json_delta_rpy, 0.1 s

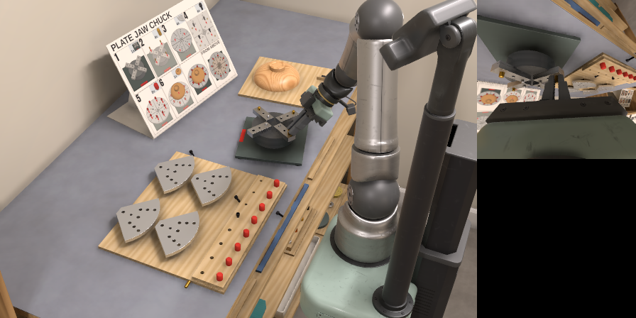R 329 -265 93, 53 35 -77, -56 83 0, 7. Base. Camera -130 1112 1205, 32 -70 -65, -91 -42 0

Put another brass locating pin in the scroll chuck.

{"arm": {"position": {"x": 0.4, "y": -0.7, "z": 0.1}, "rotation": {"roll": 0.2, "pitch": 0.1, "yaw": 0.2}, "grip": 0.15}}
